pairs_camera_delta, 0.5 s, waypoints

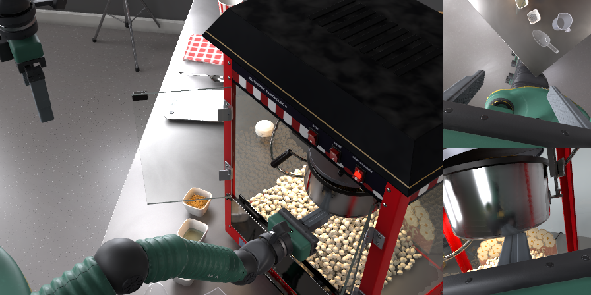R 247 137 1365, 80 -42 43, 60 55 -58, 0. L -343 -97 1143, 1 72 69, 44 62 -65, 110. Base. Camera 1395, -1 -72 -70

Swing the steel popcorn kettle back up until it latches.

R: position x=+2 y=-17 z=-19 rotation rx=+0.2 ry=+0.3 rz=-0.2 | L: position x=+0 y=+1 z=-1 rotation rx=+0.1 ry=+0.0 rz=+0.0 | base forward=+0 left=+0 turn_left=+0.0
